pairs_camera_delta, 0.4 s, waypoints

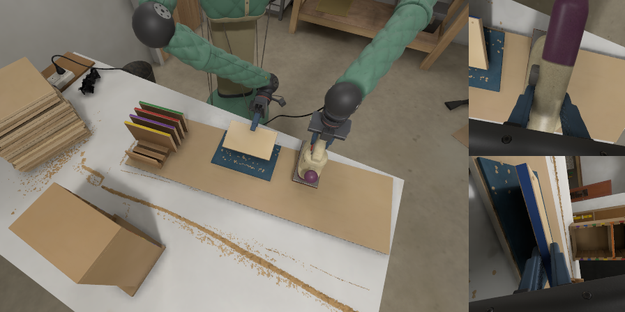R 78 -111 978, -31 94 -16, -13 -21 -97, 11. L 285 -44 796, 3 49 87, 94 29 -20, 34. Base. Camera 1669, -3 -49 -87

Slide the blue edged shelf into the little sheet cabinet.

R: position x=-51 y=+25 z=-58 rotation rx=-0.1 ry=+0.3 rz=-0.1 grip=-11 | L: position x=+0 y=-2 z=-4 rotation rx=-0.1 ry=+0.2 rz=+0.1 grip=-10 | base forward=+0 left=+0 turn_left=+0.0
